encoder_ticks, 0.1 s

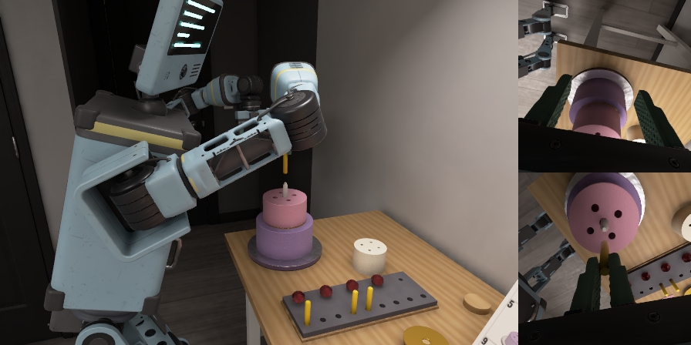R joints 130 7 -85 83 112 -100 7, 429 29 1199, 0 0 -100, 95 -30 0, 11. L joints 130 64 -90 114 113 -96 -36, 403 287 1156, 0 -16 -99, 100 0 0, 70. Torso joints 474. Base. Camera 72 -913 1478, 27 91 -33, 96 -29 -1
3527,2123,1080,2991,3320,910,2124,11,3524,2772,1020,3344,3334,951,1634,70,474,0,0,2048

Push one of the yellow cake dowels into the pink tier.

3536,2052,1081,2908,3316,908,2070,8,3527,2771,1022,3344,3335,949,1635,70,472,0,0,2048
